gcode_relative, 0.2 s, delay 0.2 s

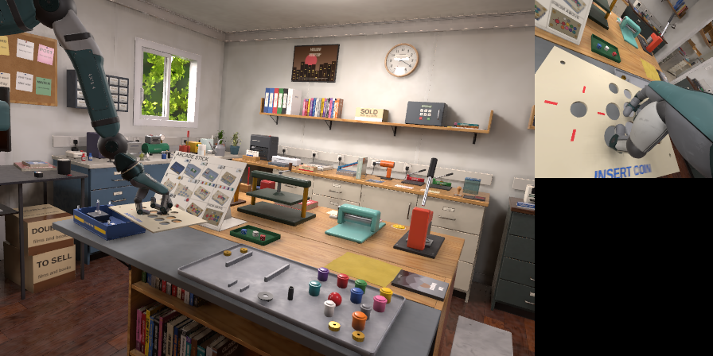R 433 427 137, 0 0 -100, 68 73 0, 10, tips 18 29 107, 18 62 109, 7 45 63. Base. Camera 1194 -306 452, -47 87 -16, 87 48 9

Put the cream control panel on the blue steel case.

G91 G1 X0.0 Y0.0 Z0.0 A0.0 B0.0 C0.0 S0.0
M100 (base) -62.9 0.6 -1.1
